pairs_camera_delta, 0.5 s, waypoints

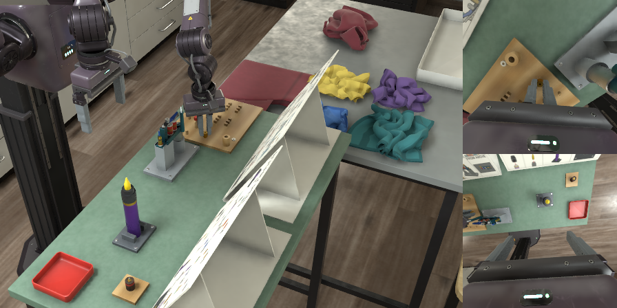R -272 -90 1243, -1 77 64, -44 57 -69, 110. L -76 -68 1682, 0 77 64, -97 16 -19, 12. Base. Camera 1047, 0 -77 -63

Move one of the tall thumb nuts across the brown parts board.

R: position x=+0 y=+0 z=+0 rotation rx=-0.1 ry=+0.0 rz=+0.0 | L: position x=+0 y=+0 z=+0 rotation rx=+0.1 ry=-0.7 rz=+0.0 grip=+15 | base forward=+0 left=+0 turn_left=+0.0
